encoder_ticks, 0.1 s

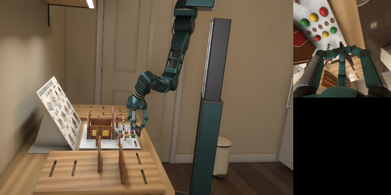R joints -72 21 85 -35 -111 -82, 253 381 87, -6 11 -99, -80 59 11, 4, tips 0 -8 151, 14 8 152, -7 4 151. Torso joints 816. Base. Camera 64 1557 513, 12 -97 -22, -99 -14 7
1231,2291,3013,1647,784,1112,4,0,-8,151,14,8,152,-7,4,151,816,0,0,2048

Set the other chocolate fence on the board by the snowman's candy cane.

1233,2345,2898,1666,785,1184,0,0,0,146,-1,-1,144,4,-3,144,816,0,0,2048
